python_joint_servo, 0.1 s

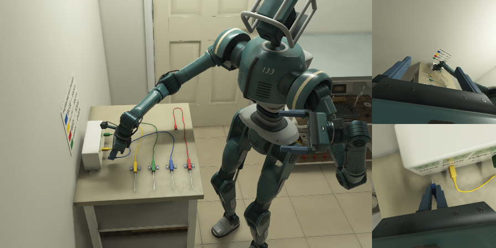R joints 56 22 -53 59 -149 78 60, 648 -264 50, 35 -23 -91, -54 -84 1, 12. L joints 3 47 54 128 -68 76 3, 354 337 461, 72 -69 -7, -64 -69 34, 110. Torso joints 488. Base. Camera 1094 806 1144, -48 -61 -63, -80 60 3
right.servo_j([0.972, 0.391, -0.922, 1.028, -2.606, 1.367, 1.054])
right.gripper.move(0.012)
left.servo_j([0.051, 0.827, 0.942, 2.230, -1.190, 1.319, 0.052])
left.gripper.move(0.110)
torso.move(0.488)
base.move(0.000, 0.000, 0.000)

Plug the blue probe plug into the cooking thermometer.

right.servo_j([0.978, 0.391, -0.919, 1.014, -2.598, 1.361, 1.038])
right.gripper.move(0.000)
